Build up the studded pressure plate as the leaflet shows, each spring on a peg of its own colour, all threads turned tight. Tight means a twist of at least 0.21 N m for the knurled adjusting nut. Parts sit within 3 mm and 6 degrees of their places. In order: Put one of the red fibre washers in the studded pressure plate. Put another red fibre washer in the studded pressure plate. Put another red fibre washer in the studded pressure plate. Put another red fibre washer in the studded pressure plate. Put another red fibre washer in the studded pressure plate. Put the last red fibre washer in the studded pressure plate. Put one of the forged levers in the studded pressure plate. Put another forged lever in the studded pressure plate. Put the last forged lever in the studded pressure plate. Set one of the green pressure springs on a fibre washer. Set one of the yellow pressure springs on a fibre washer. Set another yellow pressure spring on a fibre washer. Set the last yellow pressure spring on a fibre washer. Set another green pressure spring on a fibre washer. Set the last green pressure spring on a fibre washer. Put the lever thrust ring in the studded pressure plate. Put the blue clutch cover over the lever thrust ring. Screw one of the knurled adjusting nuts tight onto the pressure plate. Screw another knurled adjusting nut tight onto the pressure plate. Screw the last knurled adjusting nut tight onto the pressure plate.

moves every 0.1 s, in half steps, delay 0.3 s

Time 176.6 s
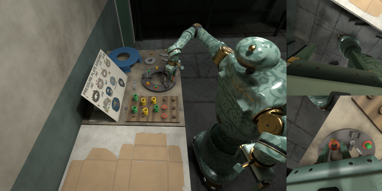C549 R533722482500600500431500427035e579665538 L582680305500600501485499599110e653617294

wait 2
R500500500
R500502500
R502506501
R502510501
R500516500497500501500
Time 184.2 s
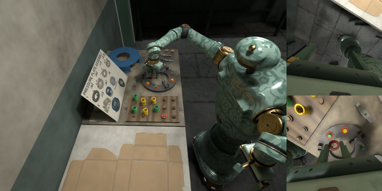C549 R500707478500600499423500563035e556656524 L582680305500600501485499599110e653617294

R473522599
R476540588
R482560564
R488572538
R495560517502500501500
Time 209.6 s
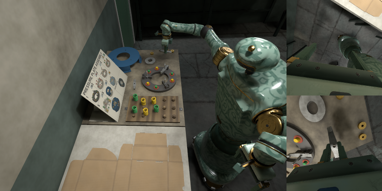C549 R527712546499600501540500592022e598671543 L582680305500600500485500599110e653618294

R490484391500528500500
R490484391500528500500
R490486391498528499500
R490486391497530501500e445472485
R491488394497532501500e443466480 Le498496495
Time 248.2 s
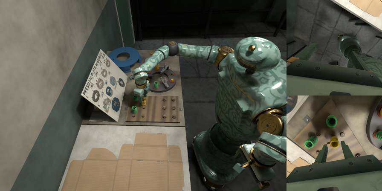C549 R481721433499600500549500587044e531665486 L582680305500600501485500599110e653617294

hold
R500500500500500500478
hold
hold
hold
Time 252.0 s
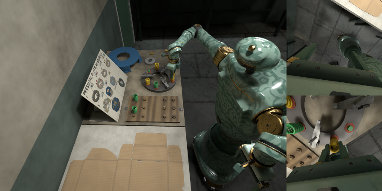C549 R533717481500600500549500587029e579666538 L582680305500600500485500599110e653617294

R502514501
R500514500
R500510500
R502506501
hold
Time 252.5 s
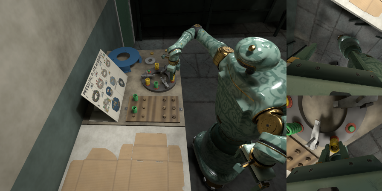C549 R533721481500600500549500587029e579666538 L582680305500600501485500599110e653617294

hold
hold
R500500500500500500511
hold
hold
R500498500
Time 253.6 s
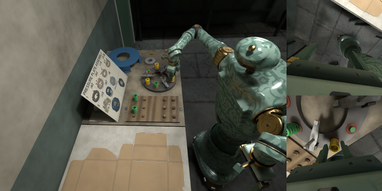C549 R533721481500600500549500587040e579666538 L582680305500600501485500599110e653617294

R480438481e465468485
R463454465
R445476446
R430492433
R427500427
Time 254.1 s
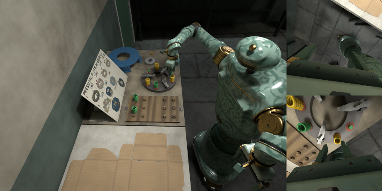C549 R529706477500600500549500587043e572660535 L582680305500600500485500599110e653617294

R425502425
R424502424
R423502426
R423502426
R423502426
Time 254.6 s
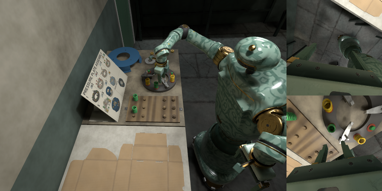C549 R508705457500600500549500587043e549655517 L582680305500600500485500599110e653617294

R423502426
R423502426
R425502427
R425504427
R426508429
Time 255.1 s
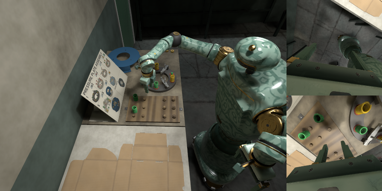C549 R487705437501600500549500587043e534654492 L582680305500600500485500599110e653617294

R432516436
R449532452
R467546471
R483546488
R494534499
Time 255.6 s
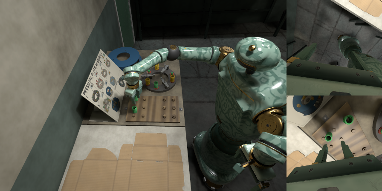C549 R469709419500600500549500587043e528657461 L582680305500600500485500599110e653617294

R499516502
hold
R499500502500500500500
hold
hold
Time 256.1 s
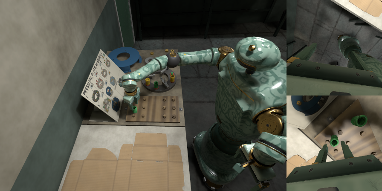C549 R467716418499600500549500587043e528662457 L582680305500600501485500599110e653617294

hold
R502506501
R502516501
R499526502
R499534502
R502530501
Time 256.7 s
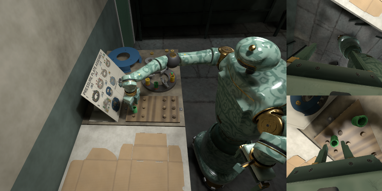C549 R467718418499600500549500587043e528663457 L582680305500600501485500599110e653617294

R502520501
hold
hold
R500498500500500500478
hold
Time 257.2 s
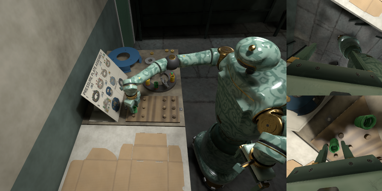C549 R467725418499600500549500587043e528667457 L582680305500600501485500599110e653617294

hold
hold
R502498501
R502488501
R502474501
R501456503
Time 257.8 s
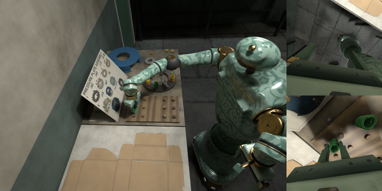C549 R467725418499600500549500587030e528667457 L582680305500600501485500599110e653617294

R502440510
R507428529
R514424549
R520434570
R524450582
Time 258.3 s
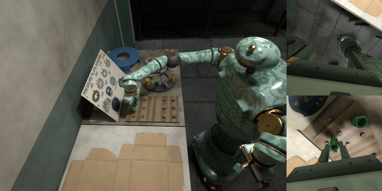C549 R467714420499600500549500587031e528659461 L582680305500600501485500599110e653617294

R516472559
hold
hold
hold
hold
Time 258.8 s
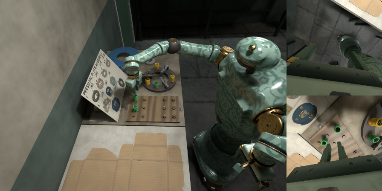C549 R471701436499600500549501587021e530652478 L582680305500600500485500599110e653617294

R500500500500500500522
R498504490
R497512477
R492526457
R487538443
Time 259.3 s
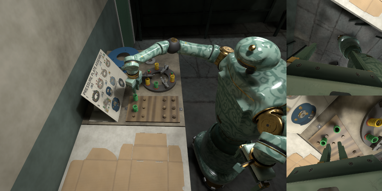C549 R471701435500600500549500587044e530652476 L582680305500600500485500599110e653617294

R487548443
R490552452
R496542474
R499528493
R500514500
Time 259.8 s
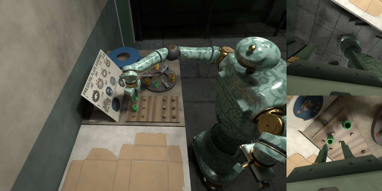C549 R468711422500600500549500587043e528659462 L582680305500600500485500599110e653617294

hold
hold
hold
hold
R502506501
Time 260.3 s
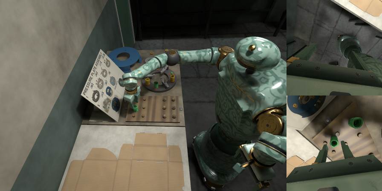C549 R468716420500600500549500587043e528661461 L582680305500600501485500599110e653617294

R503516499
R501528498
R501534498
R503528499
R502520501
R500508500
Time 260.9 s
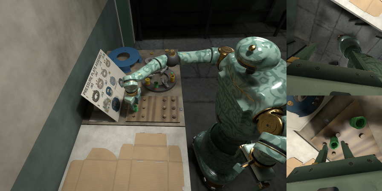C549 R468722420500600500549500587043e528664461 L582680305500600501485500599110e653617294

hold
hold
R502500501500500500478
hold
hold
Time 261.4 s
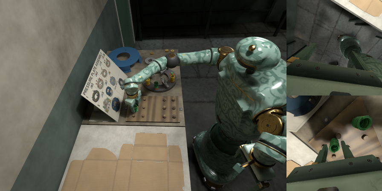C549 R468725420500600500549500587043e528666461 L582680305500600501485500599110e653617294

hold
R500496500
R500486500
R502472501
R503452508
R505436519
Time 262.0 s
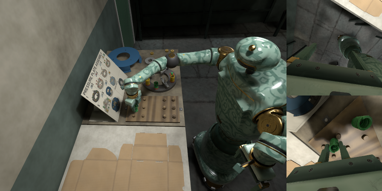C549 R468725420500600500549500587031e528666461 L582680305500600501485500599110e653617294

R512432544
R519436569500500500500
R524448586
R527460596
R527470601
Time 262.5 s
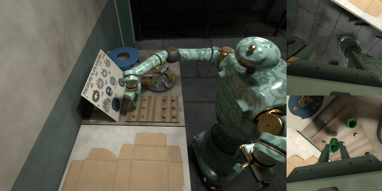C549 R469710427499600500549500587031e529656472 L582680305500600501485499599110e653617294

R526478602
R527482605
R527486605
R527486605
R527486605
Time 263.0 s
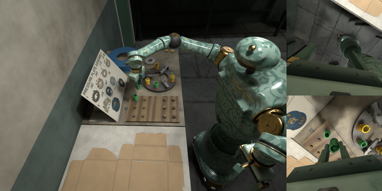C549 R476701453499600500549501587031e537651498 L582680305500600501485499599110e653617294

R527488605
R528490603
R528498603
R526510602
R525528595
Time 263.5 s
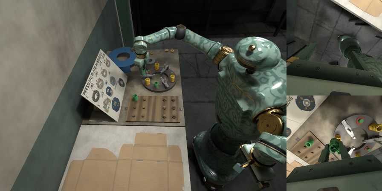C549 R484698482499600500549501587031e550650517 L582680305500600501485499599110e653617294

R521544583
R514560558
R509568534
R505556515
R501534503
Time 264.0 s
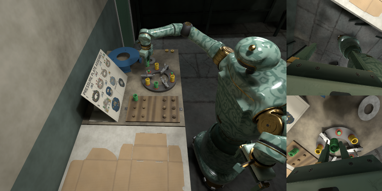C549 R490705507500600500549500587031e561657528 L582680305500600501485499599110e653617294

R501516498
hold
hold
hold
hold
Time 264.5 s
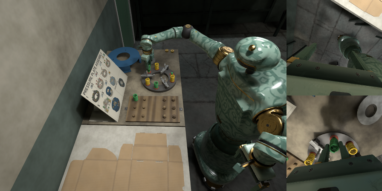C549 R491717510500600500549500587031e561660529 L582680305500600501485500599110e653617294

R502502501
R502506501
R500508500
R500508500
R501510498
R503512499
R502514501
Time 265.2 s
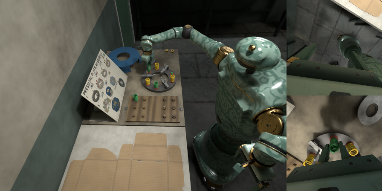C549 R491718510500600500549500587031e561661529 L582680305500600500485500599110e653617294

R500512500
hold
hold
hold
R502500501499500502510
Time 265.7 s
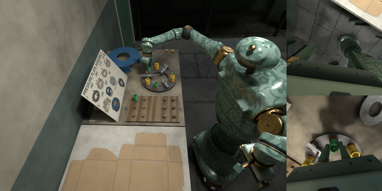C549 R491722510500600500549500587031e561662529 L582680305500600500485500599110e653617294

hold
R502498501500500500500
R500498500
R500492500
R500482500
R502462501
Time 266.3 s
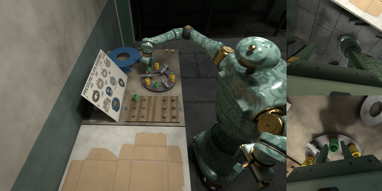C549 R491722510499600500549501587041e562662529 L582680305500600501485500599110e653617294

R503438499
R499426493500500500503
R494428484
R490444467
R481468446
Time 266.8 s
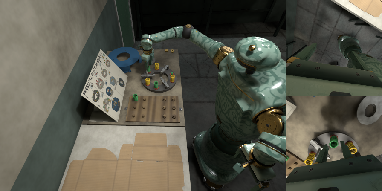C549 R491711510499600500549501587041e562658529 L582680305500600500485500599110e653617294

R474490428
R470506413
R468512406
R469512404
R468512406500500500500
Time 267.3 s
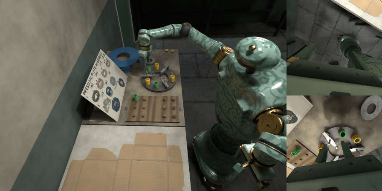C549 R486702496499600500549500587044e553654520 L582680305500600500485500599110e653617294

R468512406
R469514404
R469512404
R467512408
R467514408
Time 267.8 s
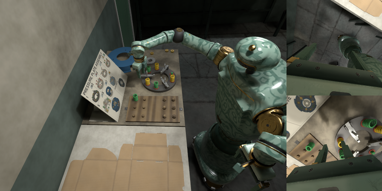C549 R477705470500600500549500587044e539655503 L582680305500600500485500599110e653617294

R473522421
R480532444
R489534469
R496532490
R500520500
